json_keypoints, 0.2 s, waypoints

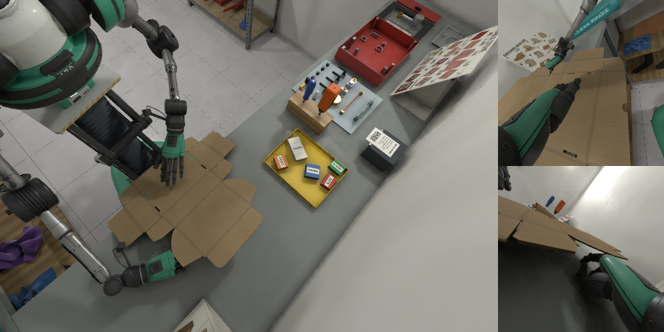R 588 -227 805, 36 48 -80, 47 64 60, 0, tips 32 78 95, 28 110 121, 5 41 64, -9 38 59, -22 38 54. L 347 16 830, 5 -13 -99, -41 90 -14, 28, tips 55 -104 74, 26 -141 101, 4 -153 101, -18 -145 97, -39 -120 89. Base. Camera 744 -159 1673, -15 35 -92, 85 52 6
{"right": {"points": [544.9, -285.0, 901.0, 583.1, -233.8, 798.9, 592.6, -220.9, 810.9], "thumb": [32.4, 78.2, 94.6], "index": [28.4, 109.6, 121.2], "middle": [5.0, 40.5, 64.2], "ring": [-9.4, 37.6, 59.2], "little": [-21.9, 37.7, 54.4]}, "left": {"points": [341.5, 31.8, 949.2, 337.6, 37.4, 827.1, 356.9, -5.7, 833.8], "thumb": [55.3, -104.2, 74.0], "index": [26.3, -140.6, 100.6], "middle": [4.1, -153.2, 101.4], "ring": [-17.7, -145.2, 97.2], "little": [-39.3, -120.2, 88.6]}, "base": [0.0, 0.0, 0.000]}

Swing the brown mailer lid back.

{"right": {"points": [544.4, -284.9, 901.6, 582.6, -233.6, 799.6, 592.1, -220.7, 811.6], "thumb": [32.3, 78.3, 94.6], "index": [28.3, 109.4, 121.3], "middle": [5.0, 40.6, 64.2], "little": [-21.8, 37.7, 54.3]}, "left": {"points": [357.1, 23.2, 932.8, 353.7, 28.4, 810.6, 373.1, -14.6, 817.6], "thumb": [55.3, -104.2, 74.1], "index": [26.9, -143.1, 97.6], "middle": [3.9, -153.6, 102.1], "ring": [-17.6, -145.1, 97.3], "little": [-39.8, -122.4, 86.0]}, "base": [-0.1, 0.1, 0.000]}
